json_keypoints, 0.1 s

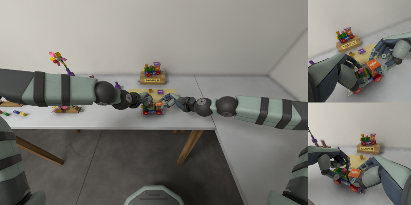R 500 -33 66, -1 82 -57, 100 3 1, 13, tips 14 22 105, 13 57 105, 6 38 53, -8 37 46. L 502 8 59, 2 -54 -84, -100 -3 0, 5, tips 15 -26 90, 16 -49 92, 5 -38 53, -8 -37 47. Base. Head 0 47. Camera 133 -1 473, 68 0 -73, 0 -100 0
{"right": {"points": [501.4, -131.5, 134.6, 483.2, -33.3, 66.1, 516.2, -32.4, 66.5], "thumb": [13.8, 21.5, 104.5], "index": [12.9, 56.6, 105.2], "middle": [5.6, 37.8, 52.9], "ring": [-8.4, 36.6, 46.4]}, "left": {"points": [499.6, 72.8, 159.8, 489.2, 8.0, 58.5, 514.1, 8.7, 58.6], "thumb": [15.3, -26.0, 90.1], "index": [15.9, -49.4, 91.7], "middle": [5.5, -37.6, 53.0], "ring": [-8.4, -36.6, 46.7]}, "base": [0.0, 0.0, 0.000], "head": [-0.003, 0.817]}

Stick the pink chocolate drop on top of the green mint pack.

{"right": {"points": [501.6, -131.0, 132.7, 478.3, -33.2, 63.9, 520.9, -32.0, 64.3], "thumb": [12.8, 10.5, 106.0], "index": [11.9, 70.7, 106.8], "middle": [5.6, 37.3, 56.9], "ring": [-8.3, 35.6, 49.4]}, "left": {"points": [499.7, 72.4, 158.4, 491.5, 7.8, 57.1, 511.5, 8.4, 57.1], "thumb": [15.8, -34.8, 86.3], "index": [17.1, -40.5, 86.8], "middle": [5.4, -37.6, 52.9], "ring": [-8.4, -36.6, 46.6]}}
